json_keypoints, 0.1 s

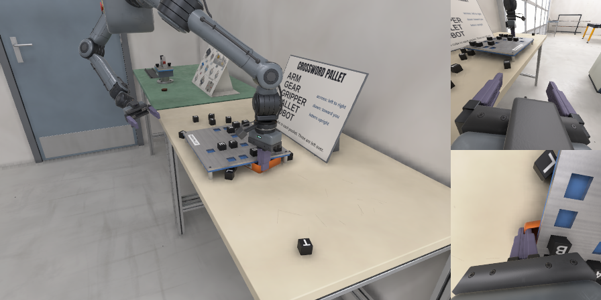R 299 -682 865, 0 -1 -100, -34 94 -1, 2. L 1 -183 894, 34 -92 -18, -93 -31 -18, 94. Base. Camera -97 -1391 1324, 32 84 -45, 93 -36 -2
{"right": {"points": [299.4, -680.8, 985.4, 303.1, -692.3, 865.5, 295.7, -671.7, 865.3]}, "left": {"points": [-40.0, -72.5, 914.8, -52.1, -201.1, 883.7, 54.3, -165.5, 903.9]}, "base": [0.0, 0.0, 0.000]}

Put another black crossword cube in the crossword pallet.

{"right": {"points": [302.2, -681.3, 984.4, 308.6, -692.2, 864.6, 297.8, -675.4, 864.2]}, "left": {"points": [-40.2, -72.2, 914.8, -52.4, -200.8, 883.7, 54.0, -165.2, 903.9]}, "base": [0.0, 0.1, 0.000]}
